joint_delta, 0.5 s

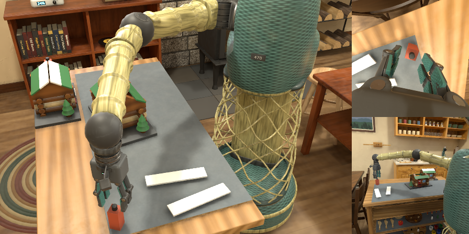R joints 101 17 63 45 115 81 15, 1021 -186 118, 0 0 -100, 14 -99 0, 52. Torso joints 598. Base. Camera 1559 239 851, -75 -34 -57, -41 91 -1

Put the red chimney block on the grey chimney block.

R475502496503492473501500 B500500500
